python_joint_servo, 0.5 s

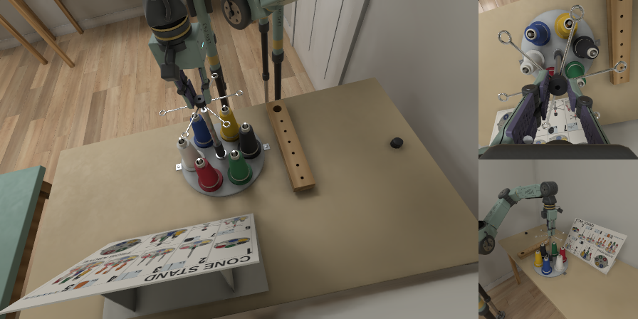R joints -38 117 66 110 56 100 -67, 578 -175 281, 0 0 -100, 25 97 0, 25. Torso joints 600. Base. Camera 973 -106 646, -50 -2 -87, 18 97 -13
arm.servo_j([-0.659, 2.034, 1.160, 1.922, 0.984, 1.752, -1.163])
arm.gripper.move(0.025)
torso.move(0.600)
base.move(0.000, 0.000, 0.000)

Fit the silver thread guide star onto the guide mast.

arm.servo_j([-0.663, 2.014, 1.187, 1.959, 1.008, 1.721, -1.172])
arm.gripper.move(0.000)
